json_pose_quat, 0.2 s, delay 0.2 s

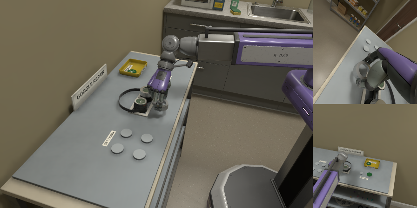R 651 2 909, -1 0 -100, 37 93 0, 52, tips 14 14 122, 24 80 123, 6 81 123, -8 29 64, -17 31 56. Base. Camera 686 752 1467, -2 -80 -60, -100 -2 5
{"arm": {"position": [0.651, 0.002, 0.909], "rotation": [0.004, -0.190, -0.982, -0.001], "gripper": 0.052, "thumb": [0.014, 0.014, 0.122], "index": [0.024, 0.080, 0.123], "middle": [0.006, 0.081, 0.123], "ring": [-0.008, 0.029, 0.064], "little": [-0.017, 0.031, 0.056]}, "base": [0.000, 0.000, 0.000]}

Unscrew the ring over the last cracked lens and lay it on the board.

{"arm": {"position": [0.645, 0.004, 0.872], "rotation": [0.000, -0.231, -0.973, 0.001], "gripper": 0.037, "thumb": [0.016, 0.037, 0.117], "index": [0.023, 0.067, 0.122], "middle": [0.006, 0.069, 0.121], "ring": [-0.008, 0.028, 0.063], "little": [-0.017, 0.031, 0.058]}}
